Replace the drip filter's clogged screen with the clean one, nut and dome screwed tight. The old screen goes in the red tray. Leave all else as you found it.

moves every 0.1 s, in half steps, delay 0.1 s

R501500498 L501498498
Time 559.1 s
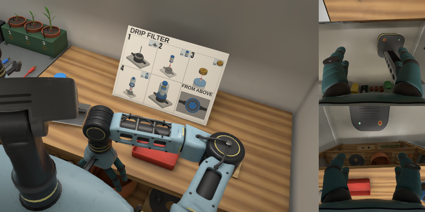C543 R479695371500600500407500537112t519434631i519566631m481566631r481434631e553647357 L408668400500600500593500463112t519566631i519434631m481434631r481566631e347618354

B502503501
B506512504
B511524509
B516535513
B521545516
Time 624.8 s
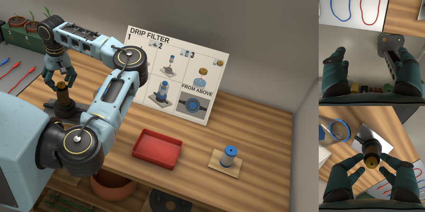C543 R431686456501600500408500460034t518475631i519525631m481526631r481475631e494629414 L346668435500600500597500477112t519566631i519434631m481434631r481566631e293618381

R501498498500644500500e499486496
R501498498501644502500
R501500498501642502500
R503500497500642500500e499484496
R503500497500642500500
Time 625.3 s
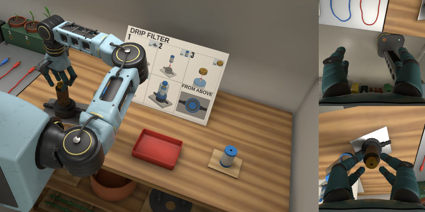C543 R431686456500600499416500554034t518475631i519525631m481526631r481475631e494627413 L346668435500600500597500477112t519566631i519434631m481434631r481566631e293618381

R501498498500642500500
R501498498500642500500e495480495
R499498498500642500500
R496500501502644499500
R493500506502644499500e483480499
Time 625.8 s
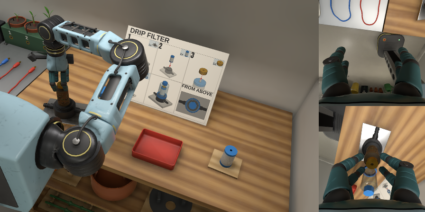C543 R431686456500600499496501600034t518475631i519525631m481525631r481475631e493623413 L346668435500600500597500477112t519566631i519434631m481434631r481566631e293618381

R491500511502644499500e479480500
R494498516501642502500e477480500
R499498519501642502500e480486502
R507498517501642502500e485484498
R512500513500640500500t500506500i500495500m500494500r500505500e491484496
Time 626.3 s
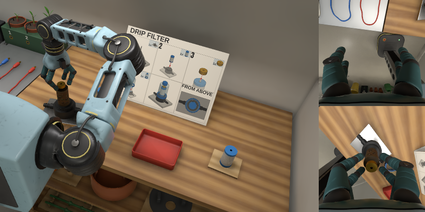C543 R429686459500600500580501560034t518475631i519525631m481525631r481475631e490619413 L346668435500600500597500477112t519566631i519434631m481434631r481566631e293618381

R517500508502628499500e495482495
R515498502502608499500t500506500i500495500m500494500e498482494
R512498499502574499500t500502500i500498500m500497500r500501500
R508498498500540500500t500506498i500491497m500489496r500509497
Rt500511496i500483494m500481493r500518494
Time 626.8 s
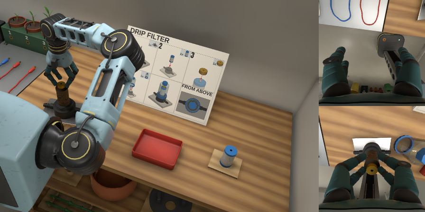C543 R432686461500600501598500482023t518482631i519520631m481521632r481479631e489616412 L346668435500600500597500477112t519566631i519434631m481434631r481566631e293618381

Rt500499500i500499500m500497499r500503500
hold
Rt500494502i500508503r500503501
R501498498500494500500
R498500499500470500500m500496499r500504500
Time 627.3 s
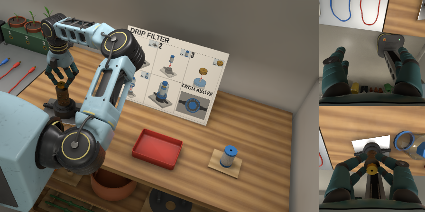C543 R432686461500600500597500475016t518483631i519515630m481520631r481480631e489616411 L346668435500600500597500477112t519566631i519434631m481434631r481566631e293618381

R491500498500440500500m500495499
R486500496500404500500r500505499
R482498495500378500500m500494499e492518508
R481500491500362500500r500505498e494520508
R482498486500356500500m500493499r500506498e496520507
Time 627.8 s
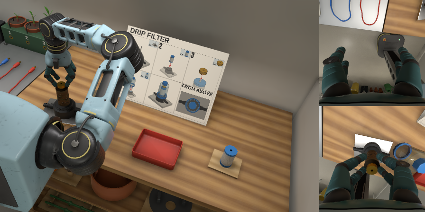C543 R430686461500600500598500518019t518482631i519518631m481520632r481480632e489618413 L346668435500600500597500477112t519566631i519434631m481434631r481566631e293618381

R482500482500354500500m500493498e500520506
R486498479501352502500e504518505
R491498476501352502500m500492498r500507498e507516504
R495500474501352502500e511516503
R499498475500352500500m500492497r500507497e511518503
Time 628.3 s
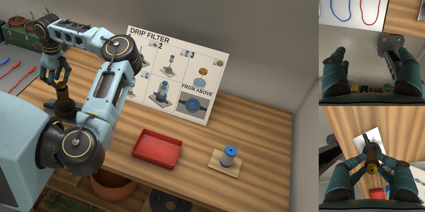C543 R427686458500600500539500592019t518482631i519518631m481520632r481480632e489622414 L346668435500600500597500477112t519566631i519434631m481434631r481566631e293618381

R503500474500352500500m500491497e515514500
R509498474500352500500r500508497
R512498478500352500500m500491497
R517498481500352500500m500490497
R520498484499352498500e518518499
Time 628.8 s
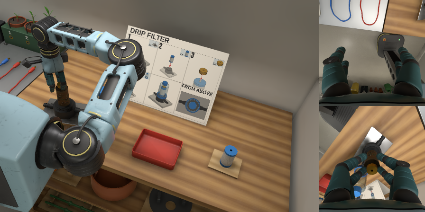C543 R427686454500600500443500582019t518482631i519518631m481520632r481480631e492625413 L346668435500600500597500477112t519566631i519434631m481434631r481566631e293618381

R521498488499352498500r500509497e520514497
R523498492499352498500e518514497
R524498497500352500500m500489496r500510497e516514498
R525498501500352500500e516514498
R523498506500352500500r500511497e515512496
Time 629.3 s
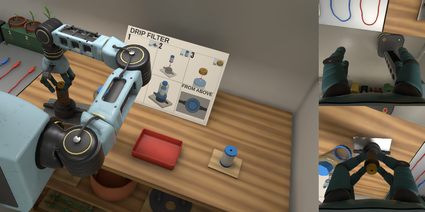C543 R431686452500600500400500497019t518482631i519518631m481519631r481480631e497628413 L346668435500600500597500477112t519566631i519434631m481434631r481566631e293618381

R522498511499352498500e508516500
R518498514501352498500m500489496e504514501
R515498517502352499500r500512497e502512501
R510498520500350500500m500488496e499512502
R506498521500354500500e495510504
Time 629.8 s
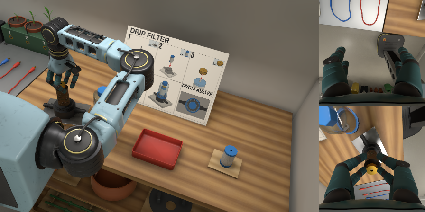C543 R435686453501600500441500419019t518482631i519518631m481519631r481480631e499631412 L346668435500600500597500477112t519566631i519434631m481434631r481566631e293618381

R501498518500366500500r500512496
R500498515502388499500
R498492509502424499500m500487496r500513496
R501486504
hold
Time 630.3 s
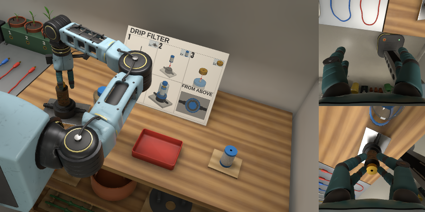C543 R435686458500600500531500405019t518482631i519518631m481519631r481481632e498633413 L346668435500600500597500477112t519566631i519434631m481434631r481566631e293618381

R501490498r500513495
R501496498500498500500m500486495r500514495
hold
hold
hold
R503490495501502502500r500514495
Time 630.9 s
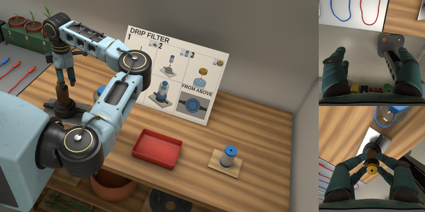C543 R435684458501600500539500408019t518482631i519518631m481519631r481481631e497632413 L346668435500600500597500477112t519566631i519434631m481434631r481566631e293618381

R505482488501506502500m500485495
R509472474500514500500r500515495
R516466460500522500500
R523464442500532500500r500515494
R527468428500540500500m500484494e546478472
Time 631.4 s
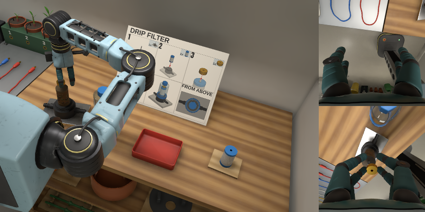C543 R436680454500600501531500405019t518482631i519518631m481519631r481481631e499631412 L346668435500600500597500477112t519566631i519434631m481434631r481566631e293618381

R530484421500548500500e550482469
R528504422498552501500r500515494e548490470
R526530430498554501500
R523554440498554501500m500483494r500516494
R519572449498554501500
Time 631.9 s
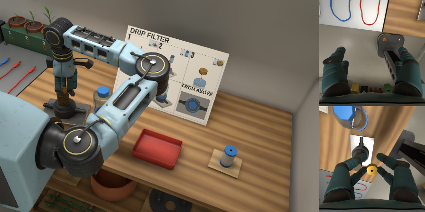C543 R441680440500600501499501400019t518482631i519518631m481519631r481481631e509628406 L346668435500600500597500477112t519566631i519434631m481434631r481566631e293618381

R518584453498554501500
R517588456498554501500
R515590456498554501500m500482494
R515590456498552501500e516532491
R515590456500552500500
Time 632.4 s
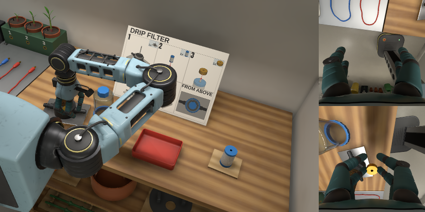C543 R444696432500600500463500407019t518482631i519518631m481519631r481481631e515634404 L346668435500600500597500477112t519566631i519434631m481434631r481566631e293618381

R513588459500548500500r500517494
R513584463500544500500m500482493
R510576470500536500500
R509568479500526500500m500481493
R506556486
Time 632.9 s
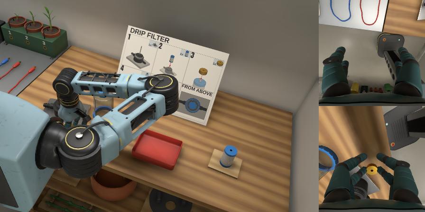C543 R447713425501600500437501423019t518482631i519518631m481519631r481481631e517641402 L346668435500600500597500477112t519566631i519434631m481434631r481566631e293618381

R504546491
R501532496501502502500
R501522498t500494500i500506500m500487494r500512495
Rt500487500i500513500m500496495r500503496
Rt500488500m500498495r500501496
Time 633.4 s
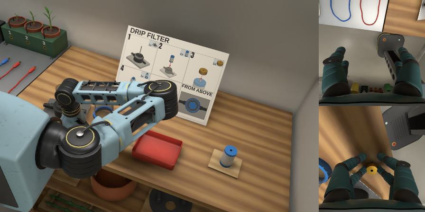C543 R447721424501600500433500425025t518479631i519520631m481519631r481480631e517646402 L346668435500600500597500477112t519566631i519434631m481434631r481566631e293618381

Rm500500497r500500497
R499500498i500504500m500502499r500498499
Rm500504500r500497500
Rm500505501r500495501
Rm500508502r500493502
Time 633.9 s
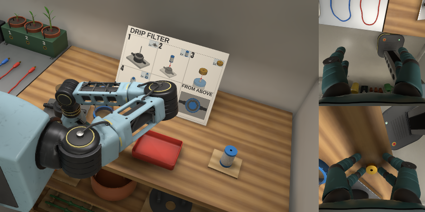C543 R447722424500600500433500425045t518469631i519531631m481522628r481477629e517647402 L346668435500600500597500477112t519566631i519434631m481434631r481566631e293618381

Rm500508503r500493502
hold
Rr500497501
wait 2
R501490498
R502476499500502500500
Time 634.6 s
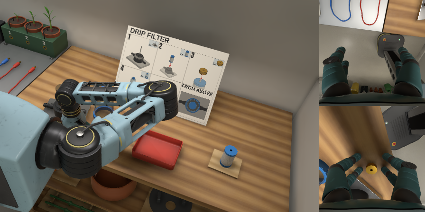C543 R447722424500600500433500425046t518469631i519531631m481531631r481469631e517647402 L346668435500600500597500477112t519566631i519434631m481434631r481566631e293618381

R499454504500506500500
R494432510500512500500t500495500i500505500m500505500r500495500e497464503 Le501500502
R488410518500518500500e493452506
R483392528500526500500
R479380535500534500500
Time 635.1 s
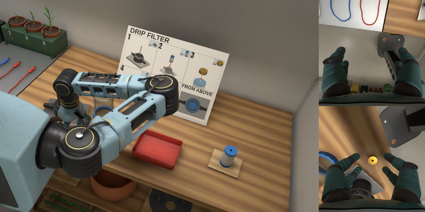C543 R446711426500600500428500430053t518465631i519534631m481534631r481466631e517642402 L346668435500600500597500477112t519566631i519434631m481434631r481566631e293618381

R476376542500538500500
R474376547500542500500m500501500
R471384552500542500500
R465400562500544500500
R460420572500544500500e438460530
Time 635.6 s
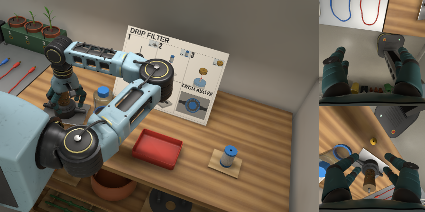C543 R441687435501600500413501451055t518464631i519535631m481536631r481465631e512632405 L346668435500600500597500477112t519566631i519434631m481434631r481566631e293618381

R457446575500540500500e434470531
R458466572500534500500
R467484559501526502500
R477494544502518501500
R486498525
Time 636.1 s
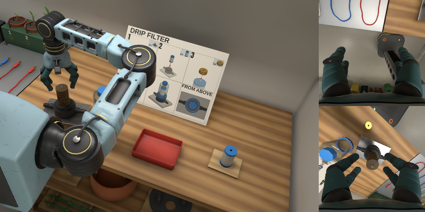C543 R433678449501600499404500473055t518464631i519535631m481536631r481465631e500626411 L346668435500600500597500477112t519566631i519434631m481434631r481566631e293618381

R495500512
hold
hold
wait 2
R501506498
R501514498
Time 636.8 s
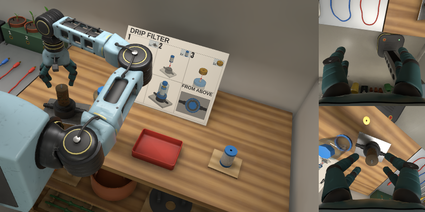C543 R432678452500600500403500476055t518464631i519535631m481536631r481465631e497627412 L346668435500600500597500477112t519566631i519434631m481434631r481566631e293618381

R501530498
R502542499t500501500i500499500m500499500r500501500
R502556499t500505499i500492499m500492499r500508499
R502562499t500501500i500499500m500499500r500501500
R501560498
